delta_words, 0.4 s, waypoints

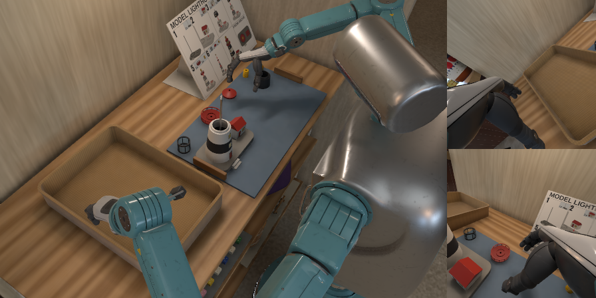R 98 831 979, -21 90 -39, -89 -1 46, 77, tips 15 1 125, 21 93 125, 4 93 125. L -183 727 381, 0 100 0, 84 0 -54, 96, tips 15 12 123, 21 -106 124, 4 -106 125. Base. Camera 975, 3 77 64, 100 -4 0

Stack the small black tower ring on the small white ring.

R right 39 down 15 away 70 tipnear 1 cw 26 open 1t500500500i500500500m500499500 L right 0 B500500500
